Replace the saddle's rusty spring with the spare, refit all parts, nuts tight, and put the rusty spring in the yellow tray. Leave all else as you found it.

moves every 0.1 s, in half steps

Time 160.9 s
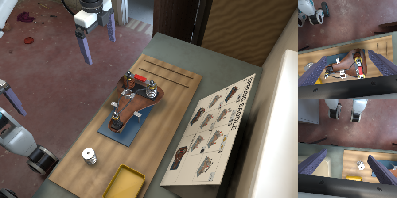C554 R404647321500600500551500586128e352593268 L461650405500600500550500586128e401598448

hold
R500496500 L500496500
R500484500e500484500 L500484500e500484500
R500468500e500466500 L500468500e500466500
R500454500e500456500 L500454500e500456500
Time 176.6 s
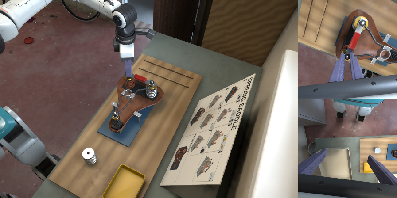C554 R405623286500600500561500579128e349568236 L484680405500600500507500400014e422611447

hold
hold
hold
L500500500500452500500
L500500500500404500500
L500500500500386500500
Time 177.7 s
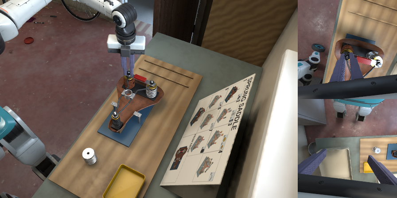C554 R405623286500600500561500579128e349568236 L484680405500600500600500495014e422611447

L500500500500386500500
L500500500500384500500
L498500501500384502500
L498500500500386502500
L498500500500386502500
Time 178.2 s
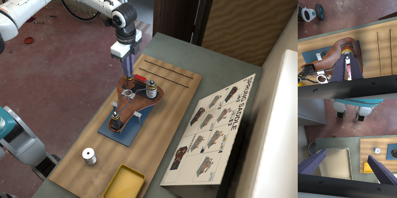C554 R405623286500600500561500579128e349568236 L484680405500600500542500591014e422610447

L498500500500384502500
L498500500500384502500
L498500500500384502500e500508502
L498500500500384502500
L498500500500386502500
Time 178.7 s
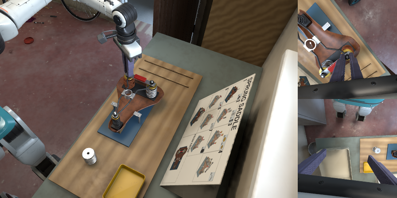C554 R405623286500600500561500579128e349567236 L484680405500600500438500579014e422611447

L498500500500386500500
L499500498500384500500
L499500498500384500500
L499500498500386500500
L499500498500386500500
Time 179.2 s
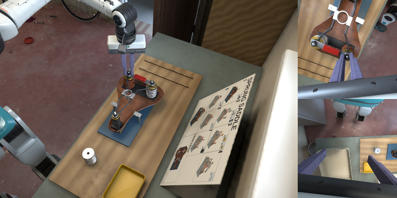C554 R405623286500600500561500579128e349567236 L484680405500600500402500482014e422610447

L499500498500392500510e500502500
L500500498500432500500
hold
hold
hold
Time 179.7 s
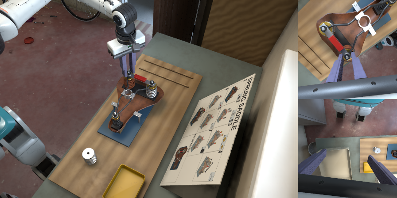C554 R405623286500600500561500579128e349568236 L484680405500600500417500444024e422610447

L500500500500500500500
hold
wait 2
L500498500500548500500
L500498500498596500500
L500500500498614500500
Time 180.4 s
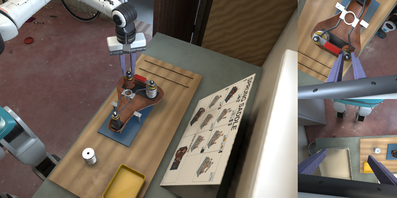C554 R405623286500600500561500579128e349568236 L484679405500600499401500487024e422610447

L500502500500616500500
L500500502500616500500e502510500
L500500500500616500500
L500500500500614500500
L500502500500614500500
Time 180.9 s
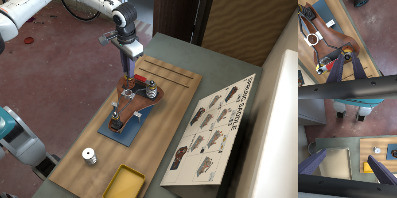C554 R405623286500600500561500579128e349568236 L484680405500600500443500582024e422610447

L500500500500616500500
L500500500500616500500
L500500500500616500500
L500500500500614500500
L500500500500614500500
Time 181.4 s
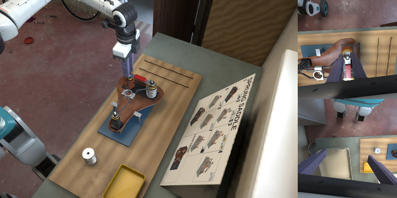C554 R405623286500600500561500579128e349568236 L484680405499600500546500589024e422610447

L500500500500616500500e500508502
L500500500498616500500
L500500498498614500500
L500500500500614498500
L500500500500616498500
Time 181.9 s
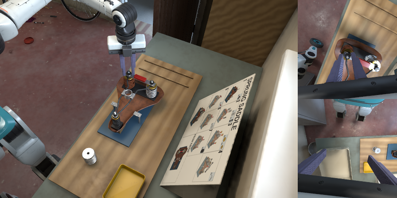C554 R405623286500600500561500579128e349568236 L484680405500600500600500500024e422610447

L500500500500616500500
L500500500500614500500
L500500500500614500500
L500500500500616500500e500504500
L500500500500616500500
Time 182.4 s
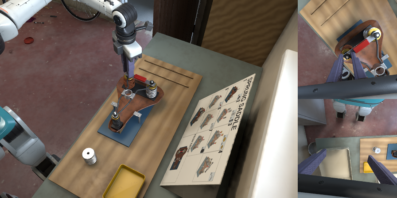C554 R405623286500600500561500579128e349568236 L484680405499600500546500411024e422610447

L502498500498608500476
L500500500498566500500
L500500500500522500500
hold
L500500500
hold
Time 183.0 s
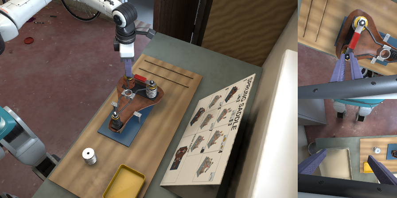C554 R405623286500600500561500579128e349568236 L484680405499600500507500400014e422610447

hold
hold
L500500500500452500500
L500500500500404500500
L500500500500386500500e502508500
L500500500500386500500
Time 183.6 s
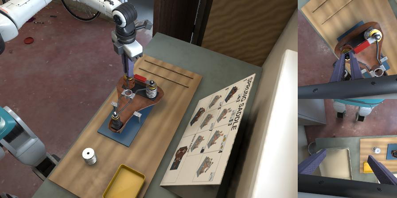C554 R405623286500600500561500579128e349568236 L484680405500600499568500427014e422611447

L500500500502386500500
L500500500502384500500
L500500500500384500500
L500500500500384500500
L500500500500384500500
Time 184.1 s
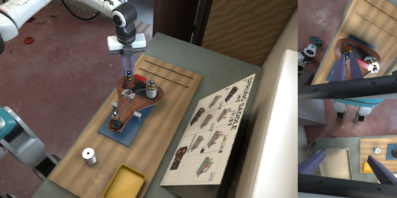C554 R405623286500600500561500579128e349568236 L484679405500600500596500527014e422610447

L500500500500384500500
L498500500500386500500e500502500
L498500500500386502500
L498500500500384502500
L498500500500384500500
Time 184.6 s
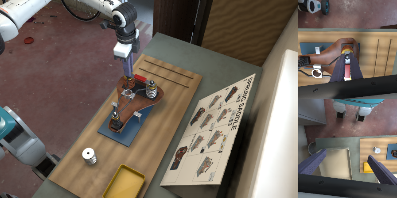C554 R405623286500600500561500579128e349568236 L484679405500600500520500598014e422610447

L498500500500384500500
L498500500500384502500e502506500
L498500500500386502500
L498500500500386500500
L498500500500384500500
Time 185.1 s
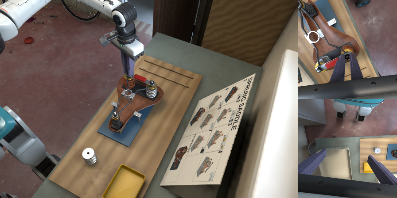C554 R405623286500600500561500579128e349568236 L484679405500600500423500563014e422610447

L498500500500384502500
L499500498500384502500
L499500498500386500500
L499500498500386500500e500504500
L499500498500392500510
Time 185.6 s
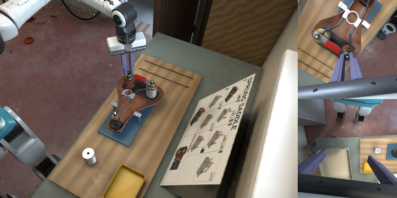C554 R405623286500600500561500579128e349568236 L484679405500600500408500461014e422610447

L500500498500432500500
hold
hold
L500500500500500500500
hold
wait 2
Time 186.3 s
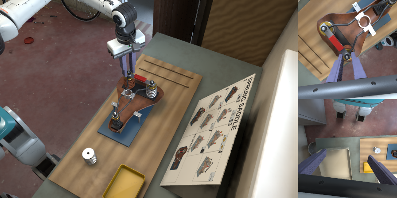C554 R405623286500600500561500579128e349568236 L484679405500600500417500444024e422610447

hold
L500500500500548500500
L500500500498598500500
L500500500498614500500
L500500500500614500500
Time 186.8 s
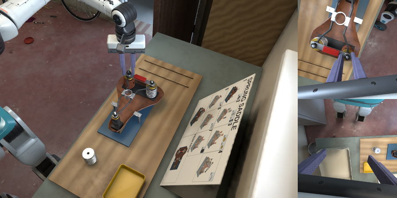C554 R405623286500600500561500579128e349568237 L484679405500600499400500508024e422609447

L500500500500616500500e502508500
L500500500500616500500
L500500500500614500500
L500500500500614500500
L500500500500616500500
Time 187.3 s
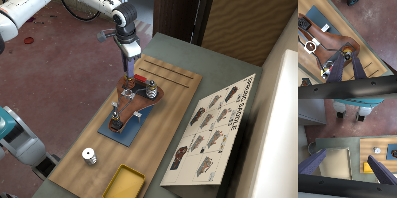C554 R405623286500600500561500579128e349568236 L484679405500600499461500592024e422610447

L500500500500616500500
L500500500500616500500
L500500500500616500500e500508502
L500500500500614500500
L500500500500614500500
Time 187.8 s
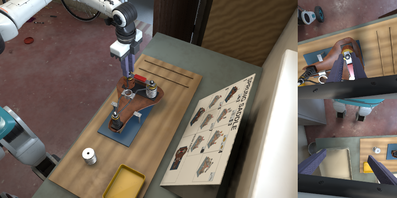C554 R405623286500600500561500579128e349568236 L484679405500600500564500577024e422611447

L500500500500616500500
L500500500500616500500
L500500500500614500500
L500500500498614500500
L500500500498616500500
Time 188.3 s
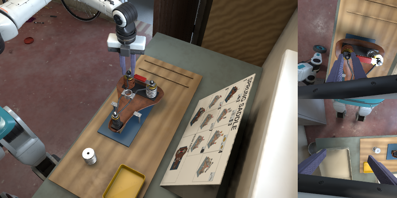C554 R405623286500600500561500579128e349568236 L484679405499600499598501479024e422610447

L500500500500616498500e497508503
L500500500500614498500
L500500500500614500500
L500500500500616500500
L500500500500608500476
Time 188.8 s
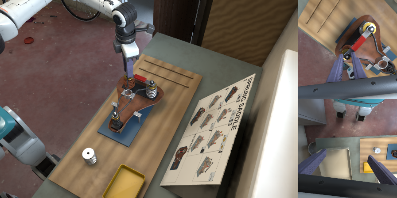C554 R405623286500600500561500579128e349567236 L484679405500600500527500404024e422611447

L500500500500566500500
L500500500500524500500
hold
hold
hold
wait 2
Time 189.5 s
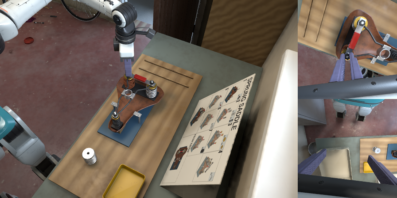C554 R405623286500600500561500579128e349567236 L484679405500600500507500400014e422611447

L500500500500452500500
L500500500500402500500
L500500500500386500500
L500500500500386500500e500502500
L500500500500384500500
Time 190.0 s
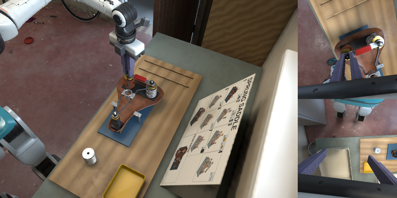C554 R405623286500600500561500579128e349568236 L484679405500600500583500444014e422610447

L500500500500384500500
L500500500500384500500
L500500500500384500500e500502500
L500500500500386500500
L500500500500386500500
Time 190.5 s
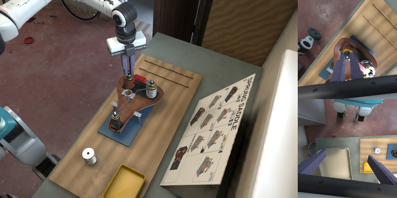C554 R405623286500600500561500579128e349568236 L484679405500600500588500547014e422610447

L500500500500384500500
L498500500500384502500
L498500500500386502500e502506500
L498500500500386500500
L498500500500384502500
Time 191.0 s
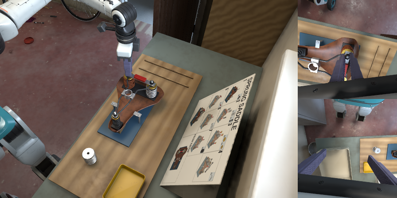C554 R405623286500600500561500579128e349568236 L484679405500600500499500600014e422610447

L498500500500384502500
L498500500500386500500
L498500500500386500500
L498500500500384502500
L498500500500384502500e502508500
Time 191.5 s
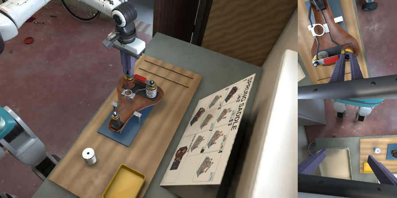C554 R405623286500600500561500579128e349568236 L484679405500600500411500545014e422609447

L499500498500384500500
L499500498500386500500
L499500498500386502500
L499500498500392502510
L500500498500432500500
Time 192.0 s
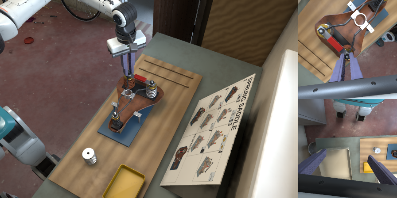C554 R405623286500600500561500579128e349567236 L484679405500600500415500447015e422610447

hold
L500500500
hold
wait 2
L500500500500548500500
L500500500500596500500
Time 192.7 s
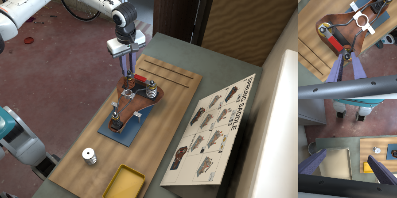C554 R405623286500600500561500579128e349567236 L484679405500600500410500457024e422610447

L500500500500614500500
L500500500500614500500e500504500
L500500500498616500500
L500500500500616500500
L500498500500614500500
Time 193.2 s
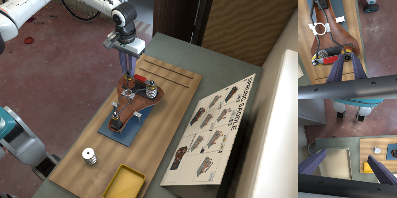C554 R405623286500600500561500579128e349568236 L484679405500600500420500559024e422610447

L500500500500616500500
L502500500500616500500e502508500
L500500500500614500500
L500500500500614500500
L500502502500616500500
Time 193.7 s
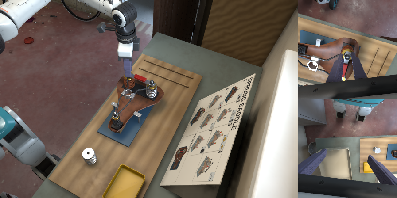C554 R405623286500600500561500579128e349568236 L484679405500600500515500599024e422610447

L500500500500616500500
L500500500500614500500
L500500500500614500500
L500500500500616498500
L500500500500616498500e500504500
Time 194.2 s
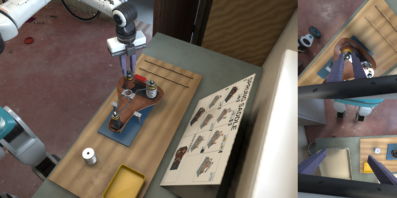C554 R405623286500600500561500579128e349568236 L484679405500600500595500532024e422610447

L500500500500616500500
L500500500500616500500
L500500500500614500500
L500500500500614500500
L500500500500616500500e500508502
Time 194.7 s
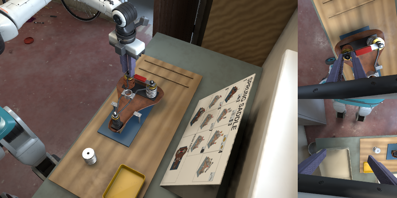C554 R405623286500600500561500579128e349568236 L484679405500600500572500431024e422610447

L500500500498616500500
L500500498498606500476
L500500500500566500500
L500500500500524500500
hold
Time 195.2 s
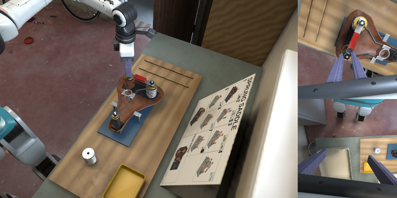C554 R405623286500600500561500579128e349568236 L484679405500600500507500400024e422611447

hold
hold
hold
hold
L500500500500454500500
L500498500500406500500
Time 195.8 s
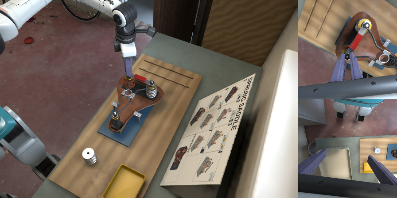C554 R405623286500600500561500579128e349568236 L484679405500600500530500405014e422611447

L500498500500390500500
L500498500500390500500
L500498500500390500500
L500498500502390500500e502508500
L500498500502390500500
